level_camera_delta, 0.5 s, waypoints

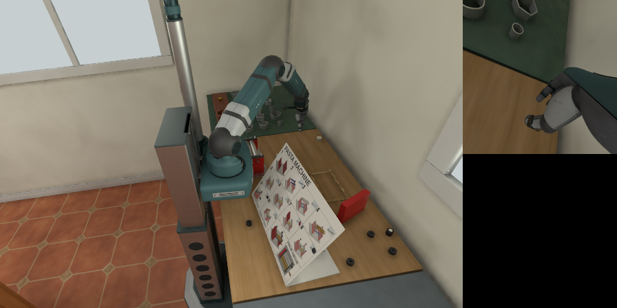R 335 793 1198, 4 95 -32, 33 29 90, 19, tips 16 23 124, 15 71 125, 7 43 74. Base. Camera 865, -5 62 78, 100 8 0

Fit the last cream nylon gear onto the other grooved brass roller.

R607507480524506470501t500500500i500500500m500500500 B500500500
